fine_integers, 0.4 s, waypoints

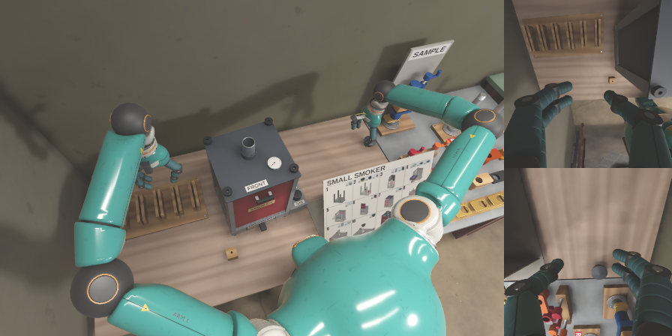R 411 -535 155, 0 1 -100, 95 -32 0, 72, tips 0 -45 146, 12 44 147, -12 44 147. L 518 225 421, -1 2 -100, -44 -90 -1, 46, tips 0 32 146, 12 -31 147, -12 -31 147. Base. Camera 82 246 1109, 41 -30 -86, -58 -82 1
41066,-53487,15465,-25462,-18305,-37,7203,0,-4526,14583,1151,4398,14711,-1151,4377,14698,51766,22478,42115,-30450,6991,170,4630,0,3250,14567,1152,-3080,14704,-1151,-3101,14675,0,0,0

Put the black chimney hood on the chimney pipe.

40544,-64402,7104,-25500,-18319,-36,7260,0,-4557,14584,1152,4433,14712,-1151,4412,14699,51779,22464,42106,-30446,6991,179,4617,0,3265,14565,1152,-3007,14699,-1152,-3033,14671,6,1,1
